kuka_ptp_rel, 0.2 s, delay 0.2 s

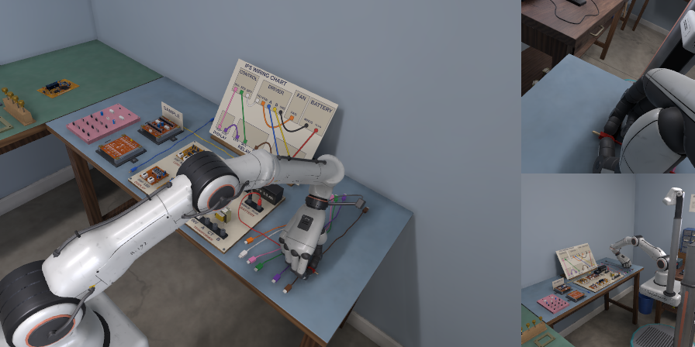R joints 13 63 54 -61 119 133, 631 -249 817, 1 -26 -97, -100 -4 0, 0, tips 25 52 154, 26 79 157, 9 62 105, -14 57 94, -30 55 84. Torso joints 502. Base. Camera 11 -449 1719, 62 42 -66, 63 -77 11

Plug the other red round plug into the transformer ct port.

PTP_REL {A1 0.00, A2 -0.11, A3 0.03, A4 -0.07, A5 0.12, A6 -0.09}
SET_thumb({thumb_x 0.0, thumb_y 2.1, thumb_z -0.5})
SET_index({index_x 0.4, index_y -2.6, index_z -1.8})
SET_middle({middle_x 0.4, middle_y 0.3, middle_z -2.2})
SET_ring({ring_x 0.1, ring_y 0.1, ring_z -2.3})
SET_little({little_x -0.4, little_y 1.1, little_z -1.5})
